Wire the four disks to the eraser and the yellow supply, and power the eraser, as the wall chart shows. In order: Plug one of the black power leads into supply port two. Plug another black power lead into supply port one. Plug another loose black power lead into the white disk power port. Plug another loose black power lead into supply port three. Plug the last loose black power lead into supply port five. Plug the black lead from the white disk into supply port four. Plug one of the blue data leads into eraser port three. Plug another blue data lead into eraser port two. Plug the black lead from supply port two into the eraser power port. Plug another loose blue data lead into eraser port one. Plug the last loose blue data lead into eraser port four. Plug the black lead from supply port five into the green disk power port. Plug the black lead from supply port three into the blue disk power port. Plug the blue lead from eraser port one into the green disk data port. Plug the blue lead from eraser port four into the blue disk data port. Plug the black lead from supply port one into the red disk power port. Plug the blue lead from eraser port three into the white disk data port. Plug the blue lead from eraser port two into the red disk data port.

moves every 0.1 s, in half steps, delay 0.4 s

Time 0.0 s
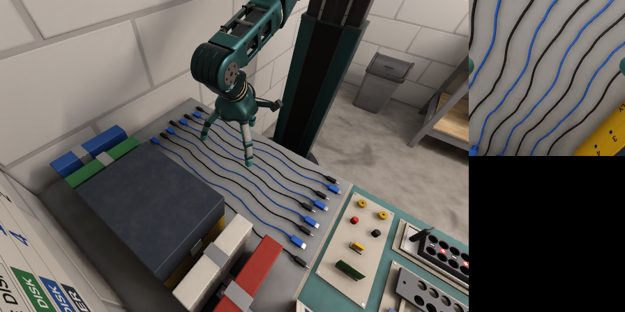C550 R505604352500600500442500419148t500416653i573542653m427542653e529521388

hold
R492504489491504504500t500506500i495497500m505497500
R482508471477510512500t500512500i490494500m510494500
R481506467466518515500t500511500i490494500m510494500
R490498475461528514500t500509500i491495500m509495500
R500492490460534509500t500506500i491495500m509495500
R513488508460540502500t500505500i491495500m509495500
R526486523463542497500t500505500i491495500m509495500
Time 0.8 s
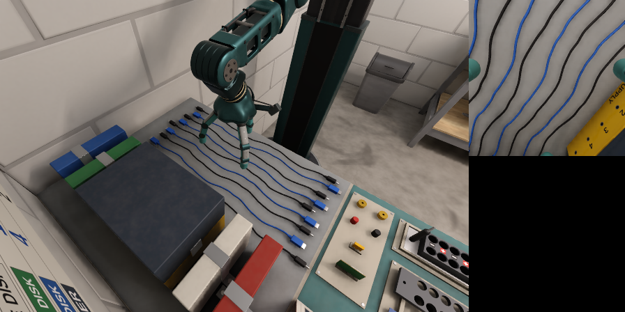C550 R502605348495599490439489422134t500424653i565538653m435538653e530525390

R543490543470540492500t500507500i491495500m509495500
R551494550475538489500t500508500i491495500m509495500
R549498544473538493500t500508500i490494500m510494500
R539500531468540496500t500508500i490494500m510494500
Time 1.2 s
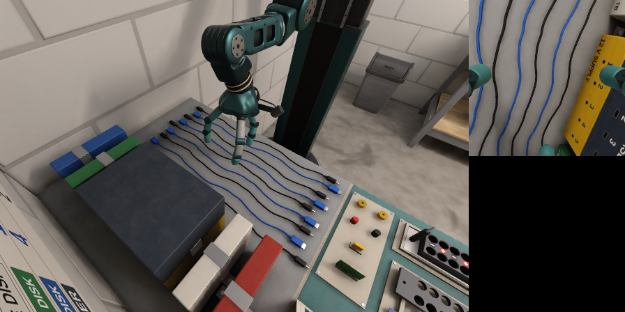C550 R503603346484593466422467446113t500433653i555532653m445532653e538542406

R532500521464542501500t500508500i490494500m510494500
R525498514462542502500t500508500i490494500m510494500
R523498511464540504500t500508500i489494500m511494500
R519498509468534503500t500511500i489494500m511494500
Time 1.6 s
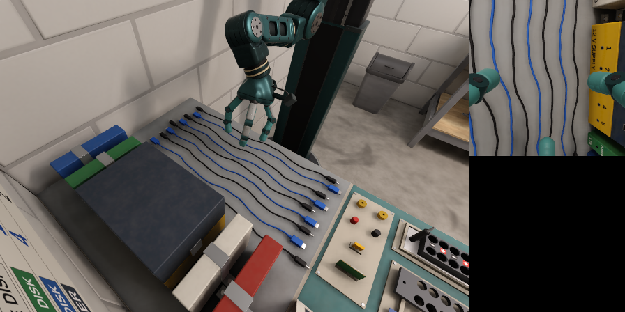C550 R512602355478586454410464477090t500442653i544525653m456525653e550554424

R514498505475526503500t500512500i489493500m511493500
R508498501485516503500t500513500i489493500m511493500
Rt500513499i489494499m511494499
R500500500498502501500t500513499i494497499m506497499
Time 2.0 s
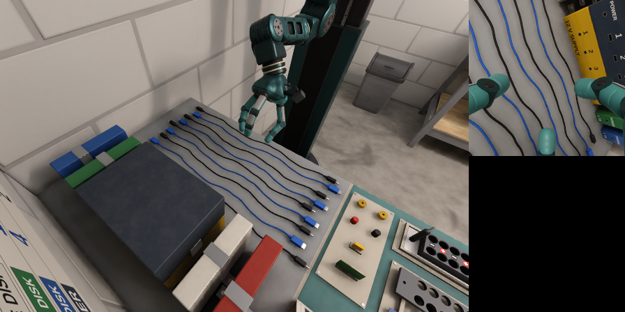C550 R517601358461572442409462514065t500452653i532519653m468519653e565559441

Rt500513500i496498500m504498500
Rt500507500i498499499m502499499
Rt500510496i483490492m517490492
Rt500502500i499499500m501499500
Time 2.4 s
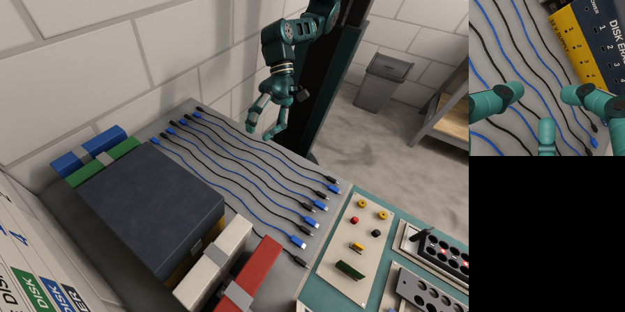C550 R518601358454566440411462526035t500468653i519511653m481511653e571559448

Rt500505498i495497498m505497498 B503500500
Rt500514494i487493492m513493492 B514500500
Rt500500501i505503502m495503502 B530500500
B544500500
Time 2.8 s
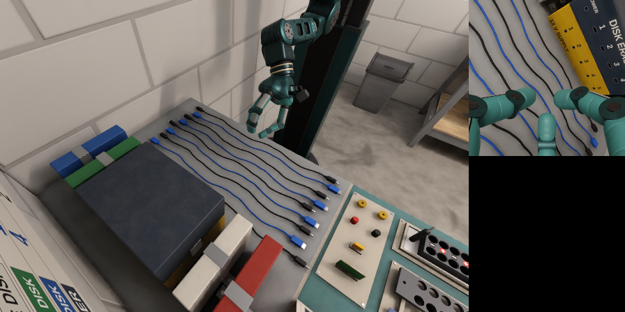C550 R518601358454566440411462526013t500480651i511506649m489506649e571559448

B550500500
B546500500
B534500500
B517500500
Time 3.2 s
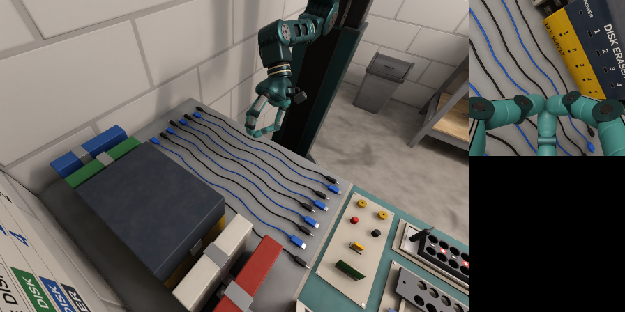C550 R515600353454565440412462527006t500486649i509505649m491505649e568559444

hold
hold
hold
hold
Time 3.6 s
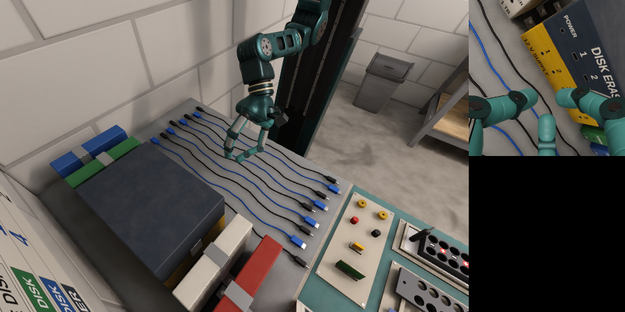C550 R503602337454566441411462526021t500481652i516509652m484509652e557559429

hold
hold
hold
hold
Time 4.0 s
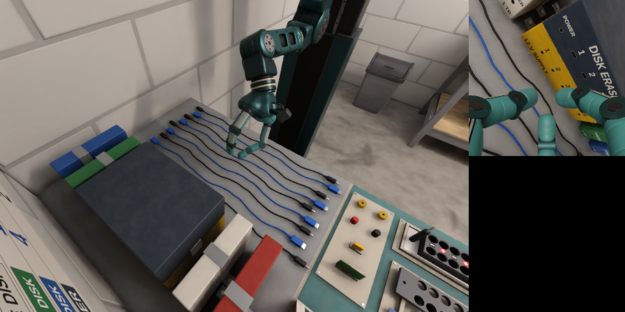C550 R505600339454566440411462526021t500481652i516509652m484509652e557559428

hold
hold
E501502
E503507
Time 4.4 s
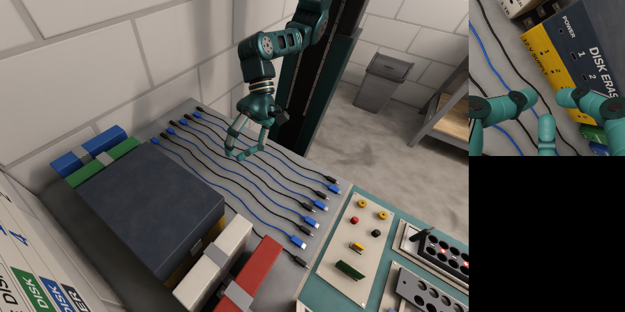C550 R504601338454566440411462526021t500481652i516509652m484509652e557559428

E504510
hold
hold
hold
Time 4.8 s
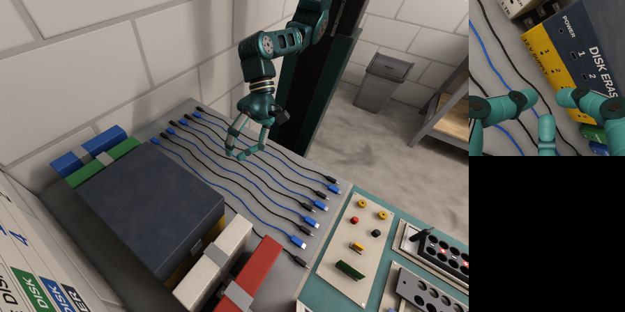C550 R504601338454566440411462526021t500481652i516509652m484509652e557559428

hold
hold
hold
hold
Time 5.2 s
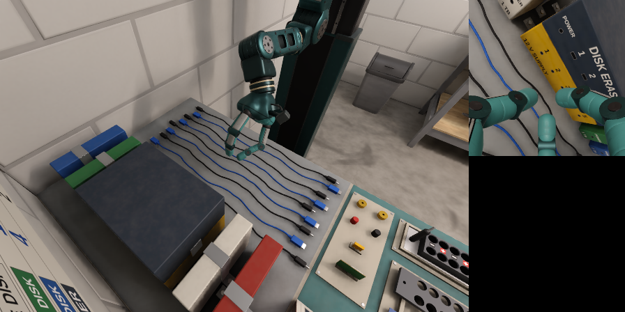C550 R504601338454566440411462526021t500481652i516509652m484509652e557559428

R500498500
Re500508500
Re499518498
Re499528498
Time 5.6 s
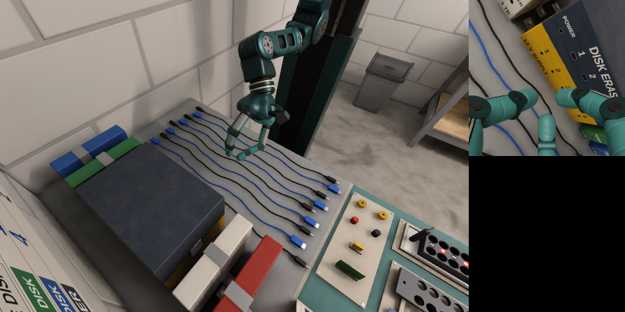C550 R504601338454566440411462526021t500481652i516509652m484509652e557559428

Re498532497
Re498534497
Re498532497
R500500500e498524497
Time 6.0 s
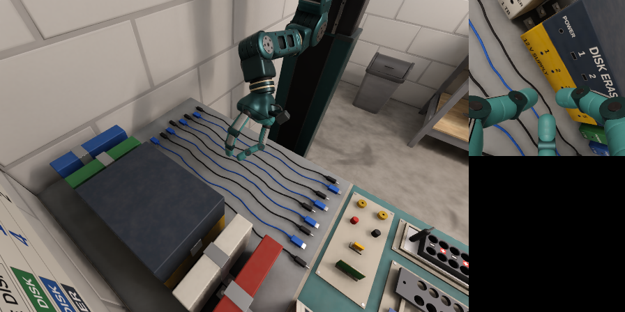C550 R504601338454566440411462526021t500481652i516509652m484509652e557560428

Re499514498
hold
hold
hold
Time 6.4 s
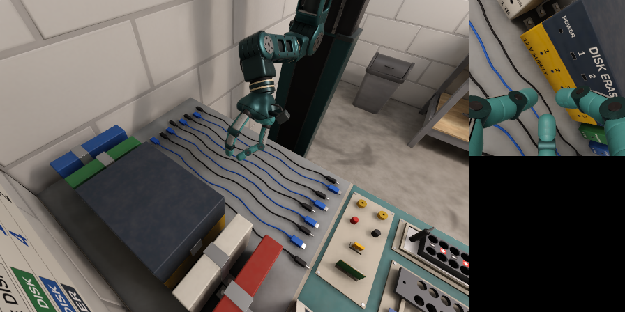C550 R504600338454566440411462526021t500481652i516509652m484509652e556567427

R501502502 B501500500
R505502507 B503500500
R508500511 B507500500
R511500516 B510500500
R514502520 B513500500
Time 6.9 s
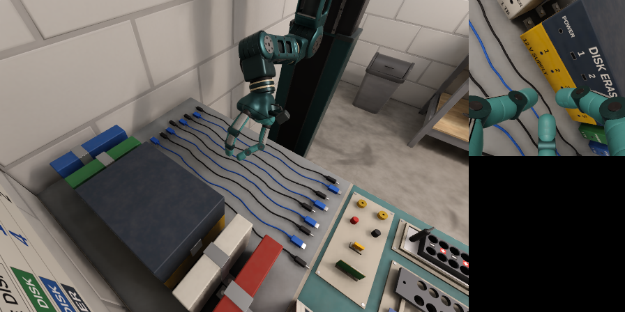C550 R504600338454566440411462526021t500481652i516509652m484509652e556569427

R514502520 B514500500
R515502521 B514500500
R514500520 B513500500
R513500518 B510500500
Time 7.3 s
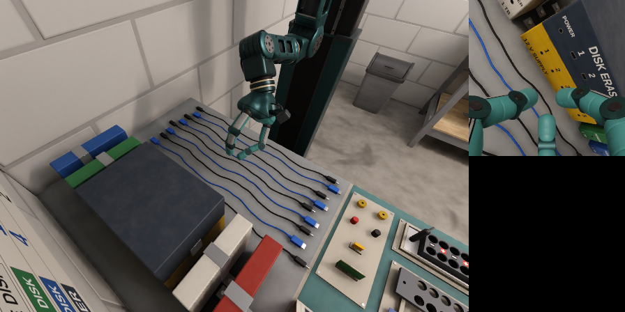C550 R504600339454566440411462526021t500481652i516509652m484509652e556569427

R509498513 B507500500
B504500500
R502500503
hold
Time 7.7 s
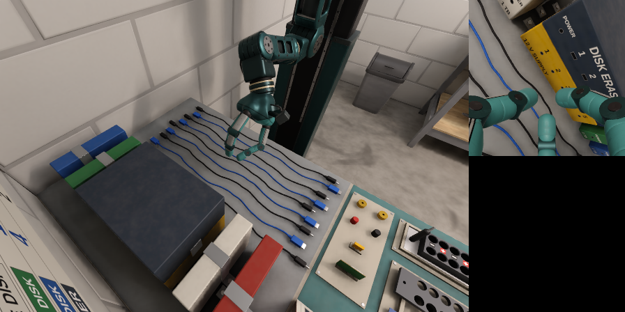C550 R504601338454566440411462526021t500481652i516509652m484509652e557568427

hold
hold
R508504501500494500500
R521508502500484500500
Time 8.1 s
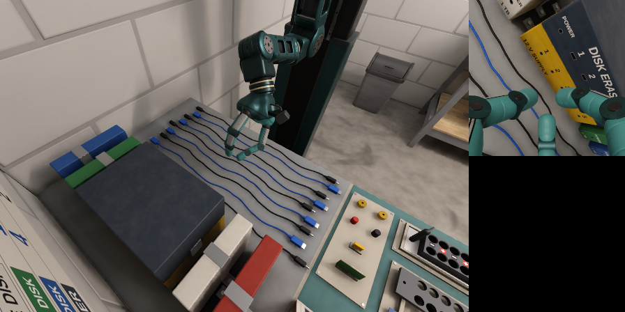C550 R504601338454566440411462526021t500481652i516509652m484509652e557568426

R537516504500470500500
R549522504500460500500
R562526508500452500500
R569528508500446500500
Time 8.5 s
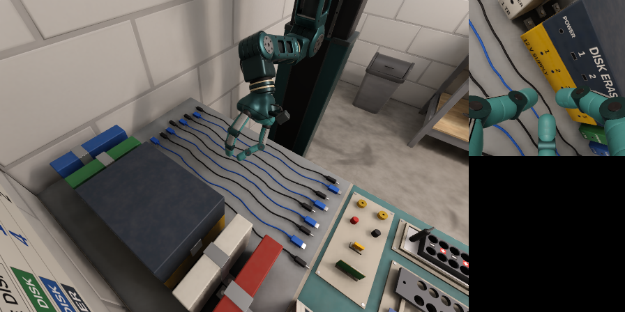C550 R505601338455566440411462525021t500481652i516509652m484509652e557568427

R571530507499444498500
R571530504500444497500
R569530505502444499500
R569530505500444500500
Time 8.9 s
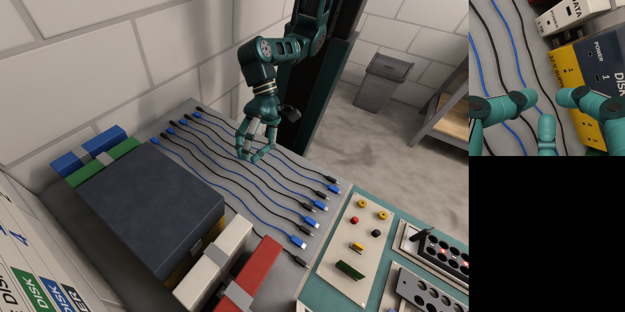C550 R515605339472566430408462501021t500481652i516509652m484509652e559568428

R569530505500444500500
R570530502500444500500
R568530499502444499500
R564530494502446499500
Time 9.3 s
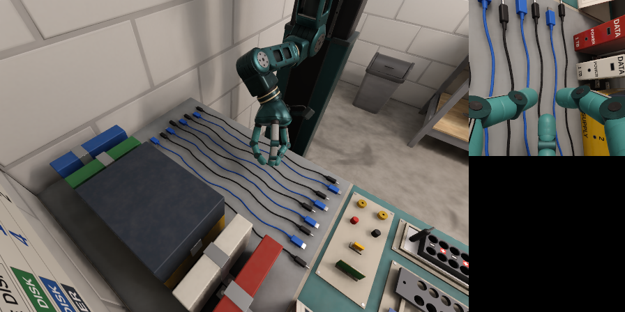C550 R530611340501566425414462465021t500481652i516509652m484509652e558568427

R557530487500448500500
R548530481500454500500
R533522482500466500500
R519514485500480500500
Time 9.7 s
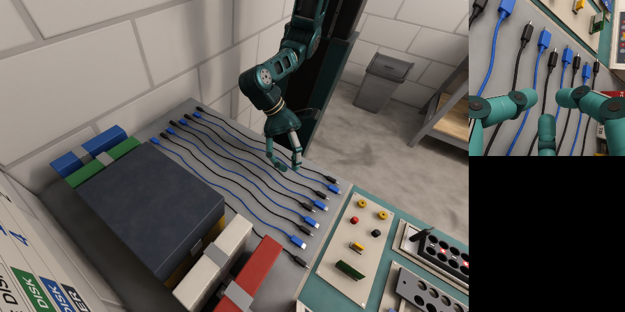C550 R545617341530566431434462435021t500481652i516509652m484509652e553569423

R509506491500490500500
hold
hold
hold
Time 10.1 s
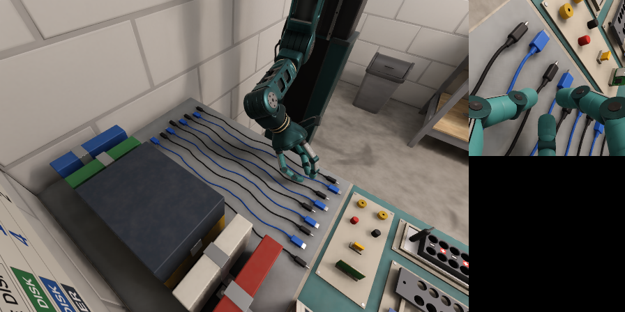C550 R556623338551565444458462418021t500481652i516509652m484509652e548569414

R506506491
R516512481
R525514473
R529516468
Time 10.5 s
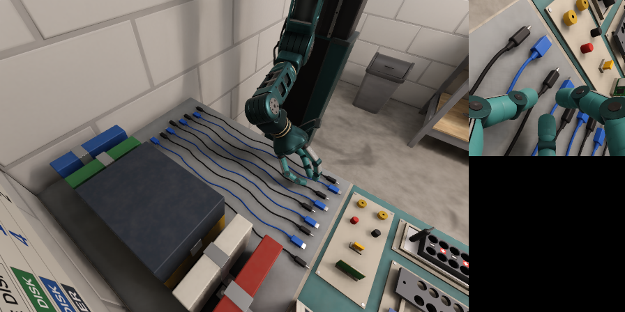C550 R557624337553565446462462416021t500481652i516509652m484509652e547569412

R528516471
R526516477
R517514486
R510512493
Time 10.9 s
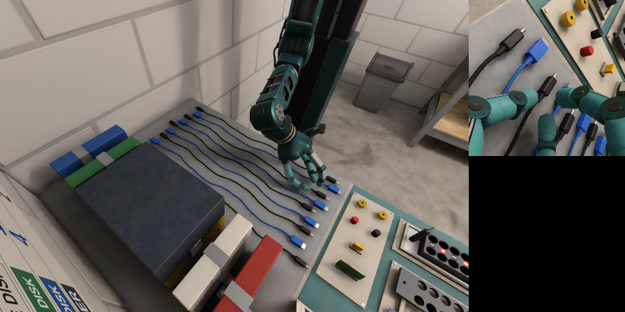C550 R561626333553565446462462416021t500481652i516509652m484509652e546568410

R503506498
Rt500499501
hold
Rt500501501i498499500m502499500
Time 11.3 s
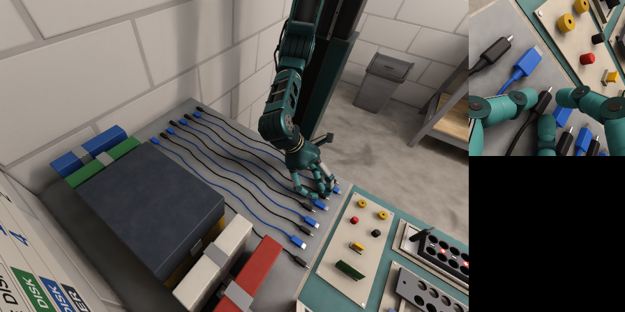C550 R565629329553565446462462416021t500481652i516509652m484510652e546568406

Rt500503501i496498500m504498500
Rt500504500
R499504498t500504500i496498500m504498500
Rt500502499i497498498m504498498
Rt500506498i492495496m509495496
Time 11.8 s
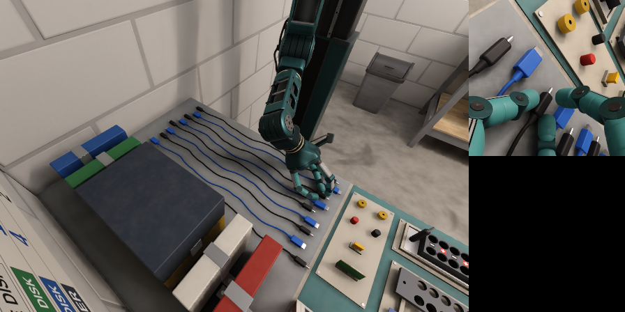C550 R566630329553565446462462416019t500483652i516509652m484509652e546568406

Rt500510495i488493493m514492492
hold
hold
hold
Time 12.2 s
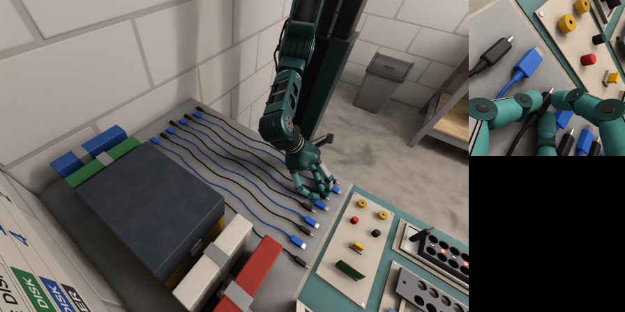C550 R566630329553565446462462416012t500486652i511506651m487508652e546568406

R499492498i498499499
R496482501500504500500
R482472503500514500500t500508496i499500500m511494494
R465468505500526500500t500506497i501501501m509495495
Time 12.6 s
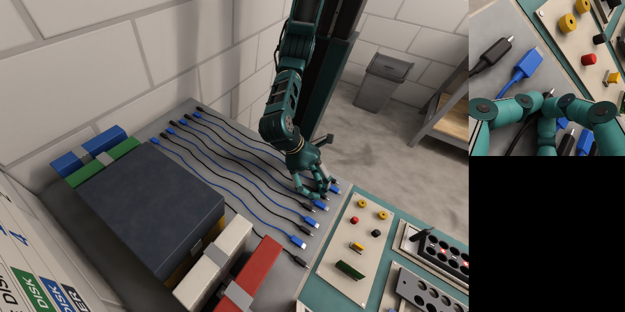C550 R566630329553565446462462416004t500487652i503502647m488507652e546568406

R440472508500538500500
R416480510500548500500m509495496
R401486508500556500500t500505498i502501501m507496497
R394492508500560500500i503502502m506497497
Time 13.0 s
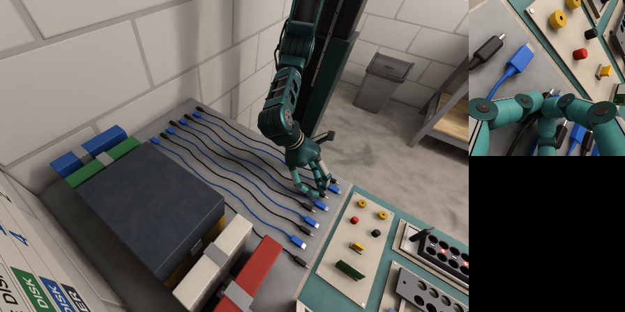C550 R563626329550566443456462418003t500487652i503501647m488507652e546568408

R392496510500560500500
R392496512500560500500i501500500m508496496
R393494514500562500500t500507497i498499499m509495495
R393494514500562500500t500508497i497498498m510494495
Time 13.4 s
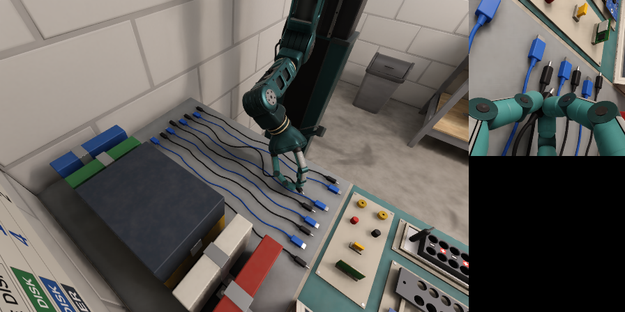C550 R545622330527566430431462438005t500486652i504502648m487507652e549569416

R393494511500562500500t500509496i496498498m512493494
R393494504500560503500t500510495i496498497m513493493
R399500492500560503500
R407506482501556502500
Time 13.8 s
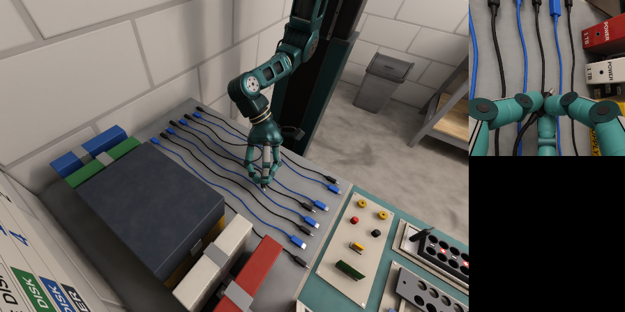C550 R522621332496566425411463473006t500487652i505503648m488507652e551569420

R427512473500546500500i498499499
R447512469500534500500
R468510476500520500500
R484506484501510502500
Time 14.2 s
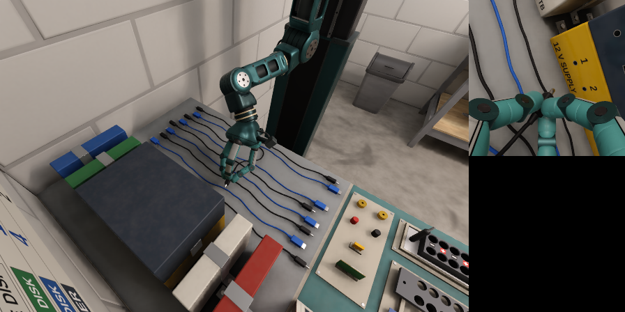C550 R499621333465566433408463512003t500487652i502501647m488507652e551569419

R494502492t500506497i503502502m509495495
hold
hold
Rt500504498i503502502m505497497
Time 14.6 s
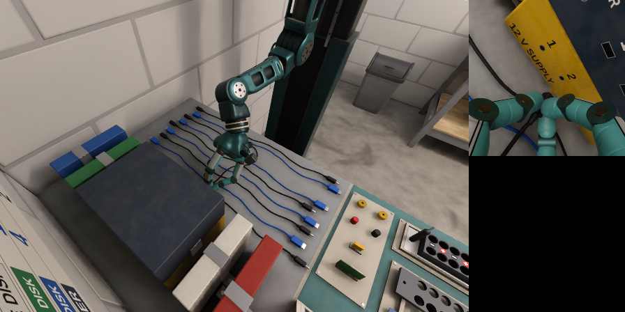C550 R489623328451566443413463531003t500487652i502501647m488507652e546569414

hold
R495500493
R492500489m506496497
R491500487
R492500489
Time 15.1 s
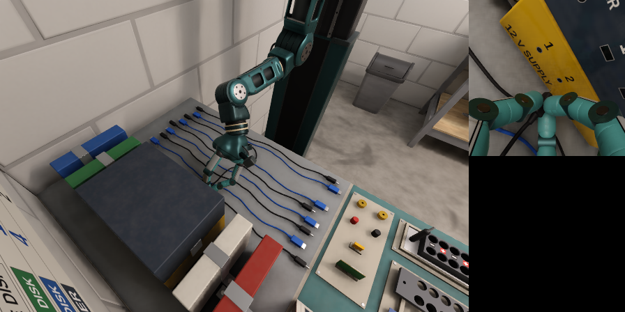C550 R488623327451566443413462532006t500487652i505503649m488507652e546569413

R493500490
R494500492
R495500493
hold
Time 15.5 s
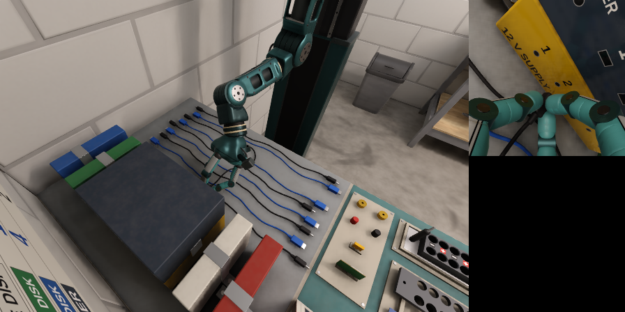C550 R487623325451566443413462532007t500486652i507504649m487507652e544568412

hold
hold
R500502500487496509500t500507497i497498498m509494495
R501504502475494520500t500508496i495497497m511493494
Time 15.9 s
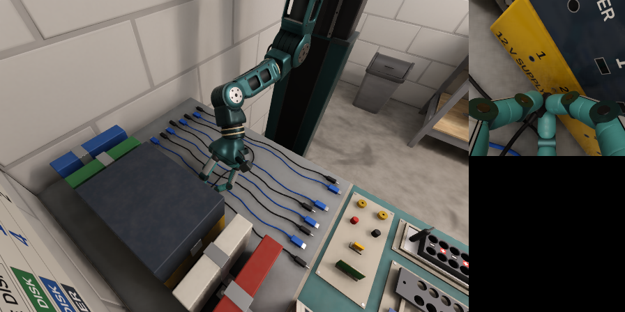C550 R486623324451566443413462532007t500487652i507504649m487507652e543568410

R503504505468492525500t500510495i493496496m513492493
R501502504469494522500t500508496i497498498m511493494
R497502502472496502500t500509496m512493494
R493500497479498488500
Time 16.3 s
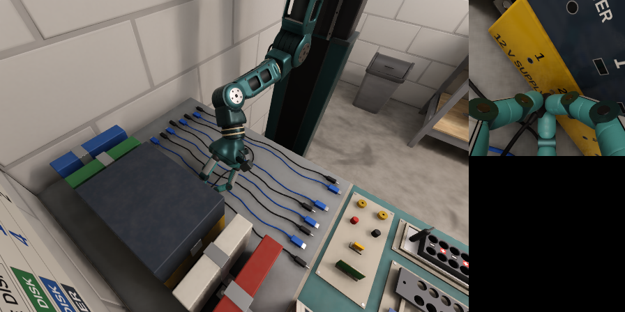C550 R486623323449561439414460532006t500487652i506503649m487507652e543568411

R491498491495500496500
R492498486510500518500t500511494i497498498m514492492
R493496483519500531500t500513493i494497496m517490490
R492496481519500531500t500515492i492496495m519489488
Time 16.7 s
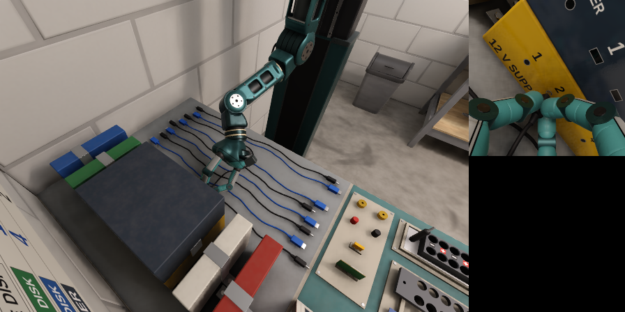C550 R486623324447543427416461538003t500487652i502501647m488507652e547569415

R489494484506500508500t500517491i491495493m522487486
R485494486489500484500t500519489i489494491m524486483
R483496490479500470500t500520488i488493490m525485482
R483496490479500473500i488493491
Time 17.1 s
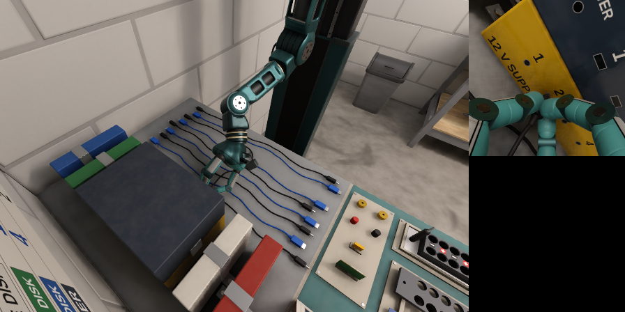C550 R485623323442542430421449535002t500488651i501501646m488507652e547569415

R486498488494500495500m525486483
R490498485509500516500
R490496482511502519500
hold
